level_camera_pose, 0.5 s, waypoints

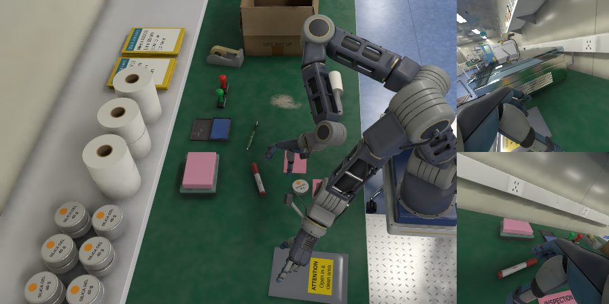R 29 1256 999, -40 87 -29, -71 -9 70, 79, tips 12 -6 104, 18 85 106, 3 85 105, -10 85 102. L 16 1167 612, -56 83 1, 16 10 98, 61, tips 13 10 103, 13 -89 104, 5 -37 63, -9 -33 56. Camera 1370, -8 76 65, 99 10 0
R507814500460587471429491570079t500500500i500500500m500500500r500500500 L504792403444583501516510598061t500500500i500500500m500500500r500500500

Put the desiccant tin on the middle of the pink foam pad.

R524827496456588481446491584079 L504792403444583501516510598060i501500500
